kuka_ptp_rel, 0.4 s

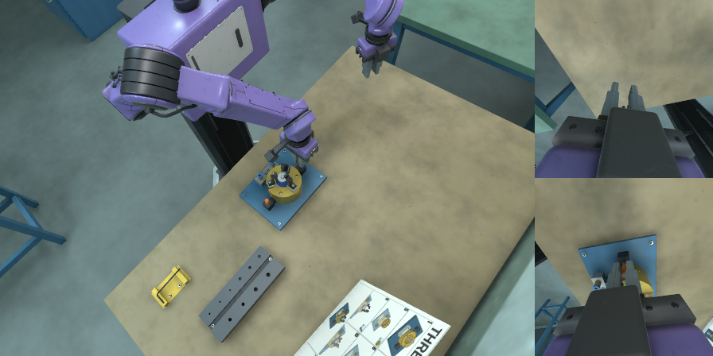R joints 135 1 38 112 -33 -46 -13, 407 -37 80, 0 0 -100, 100 0 0, 11. L joints 160 53 9 126 -49 -69 32, 401 309 131, 0 0 -100, -46 -89 0, 20. Torso joints 790. Base. Camera 715 -342 898, -38 22 -90, 74 66 -15

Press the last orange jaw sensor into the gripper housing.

R: PTP_REL {A1 -0.94, A2 -0.78, A3 -0.63, A4 -0.27, A5 -0.85, A6 1.32, A7 0.01}
R: GRIP(0.0)
